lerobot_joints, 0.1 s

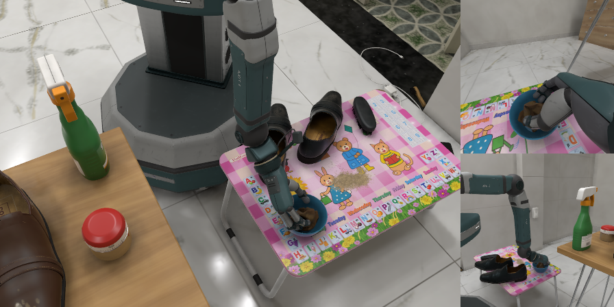R joints -51 82 95 -46 60, 389 473 338, -15 65 -74, 99 13 -9, 43, tips 15 18 124, 21 76 125, 4 76 125. Torso joints 350. Camera 893 430 1202, -57 -17 -80, -28 96 0
{"j1.pos": -51.5, "j2.pos": 81.7, "j3.pos": 94.9, "j4.pos": -46.3, "j5.pos": 60.4, "grip.pos": 45, "thumb_x.pos": 14.9, "thumb_y.pos": 17.6, "thumb_z.pos": 124.0, "index_x.pos": 20.8, "index_y.pos": 76.2, "index_z.pos": 125.2, "middle_x.pos": 4.3, "middle_y.pos": 75.8, "middle_z.pos": 125.0, "t1.pos": 349.9}

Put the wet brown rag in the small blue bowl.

{"j1.pos": -51.5, "j2.pos": 81.4, "j3.pos": 95.2, "j4.pos": -46.3, "j5.pos": 60.4, "grip.pos": 46, "thumb_x.pos": 14.8, "thumb_y.pos": 17.7, "thumb_z.pos": 124.0, "index_x.pos": 20.6, "index_y.pos": 76.9, "index_z.pos": 126.0, "middle_x.pos": 4.5, "middle_y.pos": 75.6, "middle_z.pos": 125.7, "t1.pos": 349.9}
